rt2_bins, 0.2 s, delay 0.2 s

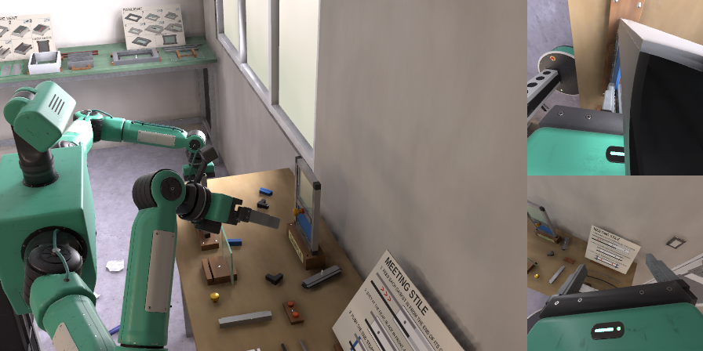R 472 -367 635, 83 17 -54, 41 -84 36, 110. L 495 535 144, 0 -17 -98, 100 0 1, 4. Base. Camera 259 -1249 1253, 22 84 -50, 97 -26 -1

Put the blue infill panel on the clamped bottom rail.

0 128 128 128 128 128 128 0 128 127 127 128 130 128 255 128 128 128
